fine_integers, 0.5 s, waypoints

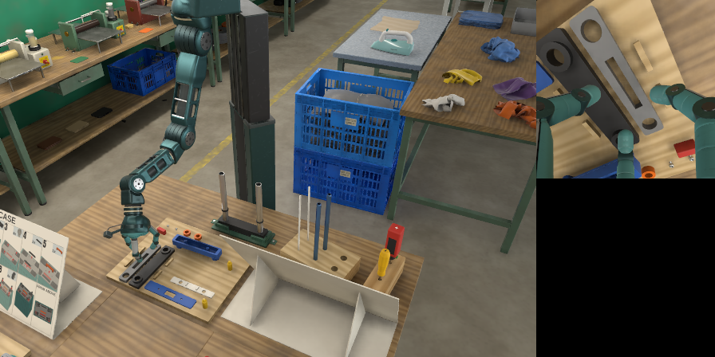R 420 306 71, 0 0 -100, -35 -94 0, 60, tips 0 -39 153, 33 19 153, -33 19 153. Base. Camera 431 1498 1166, -31 -75 -59, -92 39 -2
41953,30593,7064,-30913,5519,23,6019,0,-3896,15269,3297,1903,15270,-3305,1908,15271,0,0,0

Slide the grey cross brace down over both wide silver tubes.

41966,30293,3925,-30890,5527,7,6089,0,-3930,15266,3353,1920,15266,-3275,1881,15272,-10,0,0
